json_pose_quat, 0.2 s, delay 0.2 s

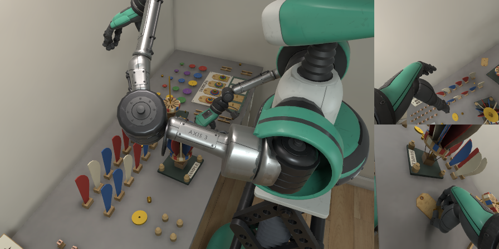R 349 -265 9, 0 1 -100, 70 72 1, 6, tips 18 32 107, 18 61 108, 7 44 74, -10 41 66, -21 39 59. L 499 -15 542, 0 0 -100, -100 0 0, 96, tips 15 12 123, 21 -106 124, 4 -106 125, -13 -107 122, -28 -104 102. Base. Camera 43 660 975, 29 -68 -68, -92 -39 0
{"right": {"position": [0.349, -0.265, 0.009], "rotation": [0.002, -0.376, -0.927, -0.005], "gripper": 0.006, "thumb": [0.018, 0.032, 0.107], "index": [0.018, 0.061, 0.108], "middle": [0.007, 0.044, 0.074], "ring": [-0.010, 0.041, 0.066], "little": [-0.021, 0.039, 0.059]}, "left": {"position": [0.499, -0.015, 0.542], "rotation": [0.000, 0.708, -0.707, -0.001], "gripper": 0.096, "thumb": [0.015, 0.012, 0.123], "index": [0.021, -0.106, 0.124], "middle": [0.004, -0.106, 0.125], "ring": [-0.013, -0.107, 0.122], "little": [-0.028, -0.104, 0.102]}, "base": [0.000, 0.000, 0.000]}

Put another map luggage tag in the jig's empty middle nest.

{"right": {"position": [0.349, -0.265, 0.003], "gripper": 0.001, "thumb": [0.018, 0.037, 0.107], "index": [0.019, 0.053, 0.108], "ring": [-0.010, 0.041, 0.065]}}
